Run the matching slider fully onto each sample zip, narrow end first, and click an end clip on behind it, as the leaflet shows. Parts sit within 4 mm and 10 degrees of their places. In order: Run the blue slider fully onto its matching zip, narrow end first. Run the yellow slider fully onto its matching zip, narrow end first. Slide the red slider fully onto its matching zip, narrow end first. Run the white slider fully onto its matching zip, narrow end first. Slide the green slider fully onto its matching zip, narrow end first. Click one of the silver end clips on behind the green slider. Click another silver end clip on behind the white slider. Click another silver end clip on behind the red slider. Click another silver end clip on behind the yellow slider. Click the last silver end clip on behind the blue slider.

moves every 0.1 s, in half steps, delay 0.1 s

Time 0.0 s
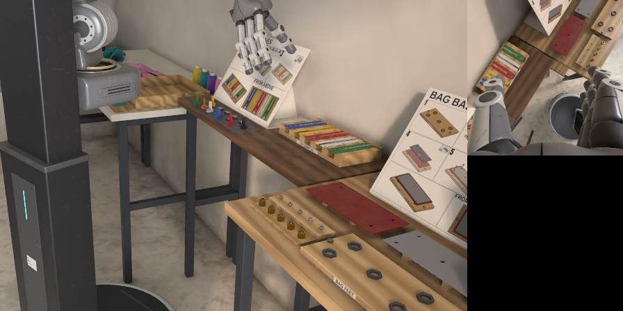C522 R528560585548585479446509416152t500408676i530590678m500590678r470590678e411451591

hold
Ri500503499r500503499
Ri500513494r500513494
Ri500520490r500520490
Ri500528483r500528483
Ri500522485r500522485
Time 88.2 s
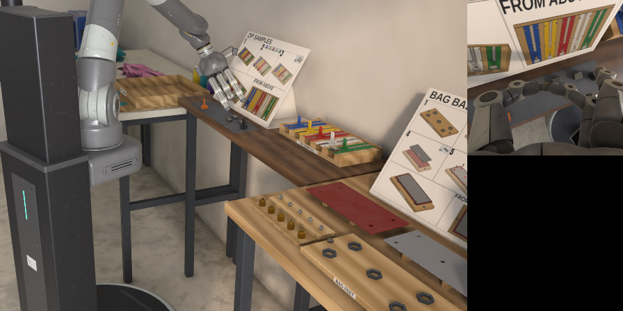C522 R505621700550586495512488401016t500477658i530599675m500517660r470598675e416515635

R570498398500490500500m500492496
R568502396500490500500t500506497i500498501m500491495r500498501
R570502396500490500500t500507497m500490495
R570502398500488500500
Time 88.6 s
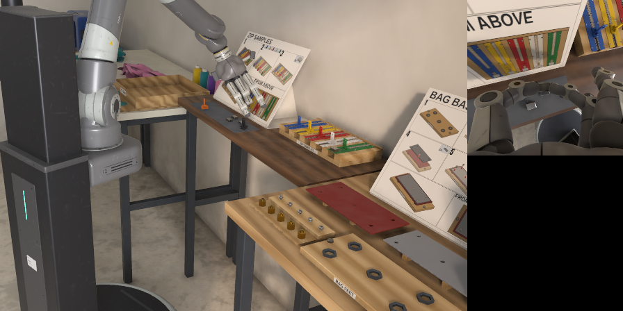C522 R520620678550587499519488403016t500477658i530596676m500517660r470596676e422510623

R570502398500488500500t500508496m500489494
R568502400500490498500
R567502401500490498500
R564500405500490500500
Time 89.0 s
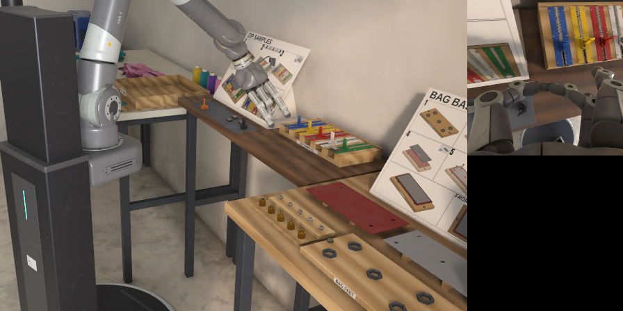C522 R536621656550587503528488405016t500477658i530595676m500517660r470595676e428508614

R564502407500490500500e529502486
R564502407500490500500e531506496
R564500407500490500500e537510497
R564500407500490500500e542512496
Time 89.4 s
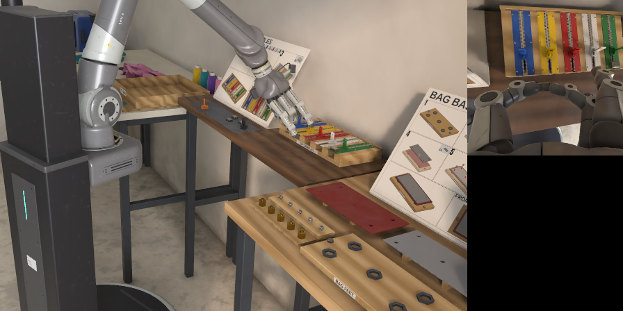C522 R550622635549587507535488407016t500477658i530595676m500517660r470595676e435509610

R563502411500492498500e548514496
R561504421500494498500e551516490
R558506436500496500500
R549508459500496500500t500507497i500499500m500490495r500499500
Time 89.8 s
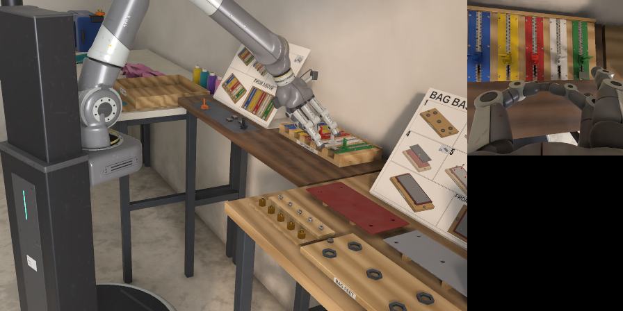C522 R564622616549587510540488409016t500477658i530595676m500517660r470595676e445512609

R533512486t500505498m500492497
R520512504t500506497m500492496
R511510508
R505508503t500504498i500502499m500494497r500501500
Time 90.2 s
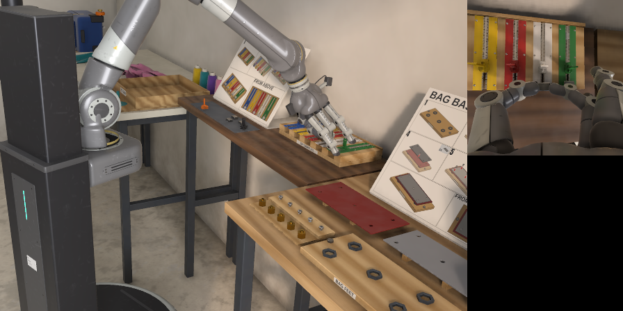C522 R572624611548587511542488410016t500477658i530594677m500517660r470594676e453515609

Ri500503499r500503499
R500500500i500504498r500504498
Ri500504498r500504498
hold
hold
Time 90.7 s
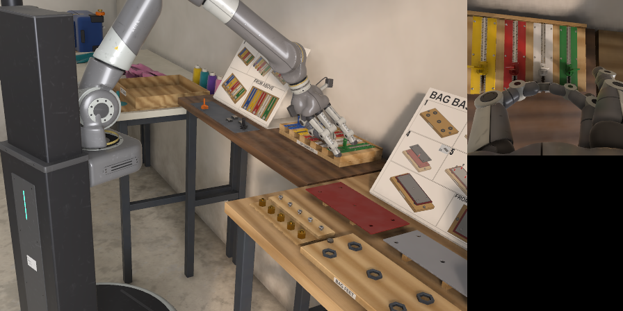C522 R573625612548587511542488410016t500477658i530598675m500517660r470598675e454516609

R498504500500502498500
R496510499
R496510499500502500500
R498508500
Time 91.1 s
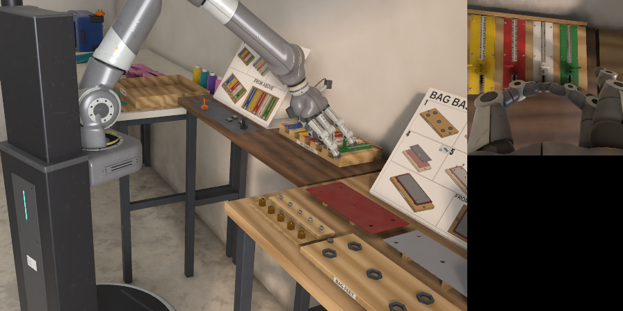C522 R573627612549586511541488410016t500477658i530599674m500517660r470599674e454516609

R500508500
R500512500i500501500
R500516500t500505498i500499501m500493497r500499501
R500520500i500497501m500491496r500498501
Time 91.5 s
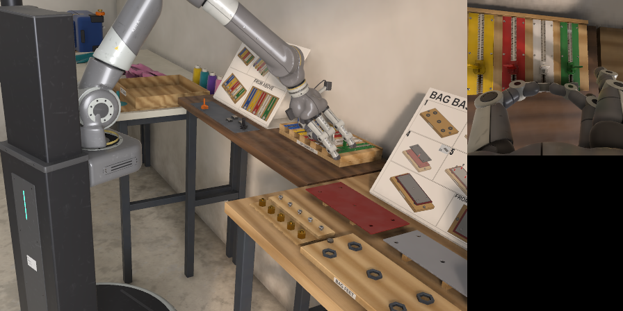C522 R573628612550586511540488409016t500478657i530600674m500517660r470599674e455516609

R500524500t500506498i500496502m500490496r500497502
R500526500m500489495r500497501
Rt500507497i500498501m500488495
Rt500507498r500498501
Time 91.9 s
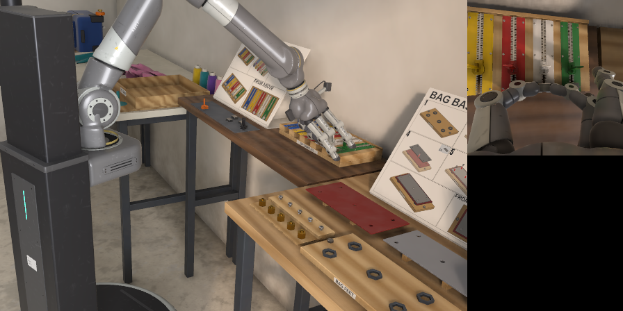C522 R573628612550586511540488409017t500478657i530596676m500518659r470596676e455516609

R498516498
R498508498
R498500498
R498494500
R500494500
